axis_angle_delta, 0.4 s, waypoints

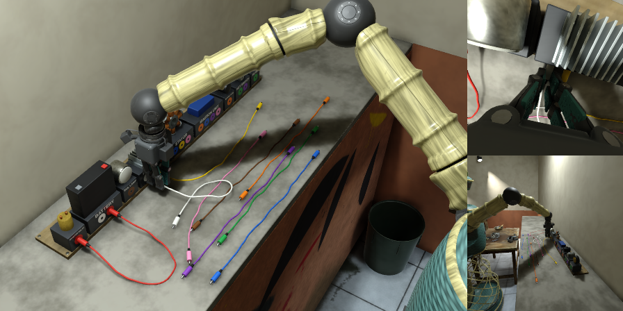R 846 -196 1069, 1 0 -100, -18 -98 0, 10. Base. Camera 289 648 2053, 28 -68 -67, -92 -38 0

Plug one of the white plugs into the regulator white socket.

position: 1.3 -0.2 0.0; rotation: 0.03 -0.99 0.14 0.5; gripper: 0.0
base: 0.0 0.0 0.0
